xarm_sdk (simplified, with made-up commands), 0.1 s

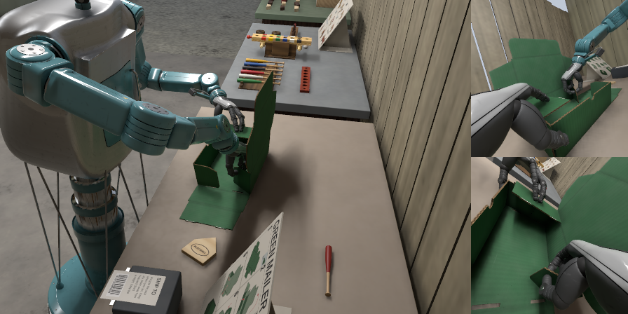R 483 34 42, 2 -1 -100, 59 81 0, 0, tips 18 36 108, 20 49 108, 6 45 61. L 389 239 68, 13 -66 -74, -81 36 -46, 85, tips 19 -11 125, 21 -105 124, 11 -116 122. Base. Camera 685 -1021 777, -17 83 -53, 98 22 3
right.set_servo_cartesian([482.8, 34.2, 41.8, -179.9, 1.2, 143.8])
right.set_gripper_position(0)
right.move_thumb(18.1, 36.0, 107.9)
right.move_index(19.6, 49.3, 108.0)
right.move_middle(6.3, 45.3, 61.3)
left.set_servo_cartesian([389.3, 239.5, 67.6, -148.1, -28.8, -130.8])
left.set_gripper_position(752)
left.move_thumb(18.7, -10.7, 124.7)
left.move_index(21.4, -105.2, 124.0)
left.move_middle(11.4, -116.0, 122.3)
base.move(0.0, 0.0, 0.0)

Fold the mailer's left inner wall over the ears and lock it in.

right.set_servo_cartesian([482.9, 34.0, 38.3, -179.9, 1.0, 143.8])
right.move_thumb(19.1, 55.9, 96.9)
right.move_index(24.5, 29.2, 87.0)
right.move_middle(6.3, 45.0, 62.3)
left.set_servo_cartesian([394.8, 237.8, 67.6, -157.2, -29.4, -125.3])
left.set_gripper_position(730)
left.move_thumb(19.4, -12.5, 124.7)
left.move_index(21.1, -104.5, 124.6)
left.move_middle(11.6, -115.1, 122.4)
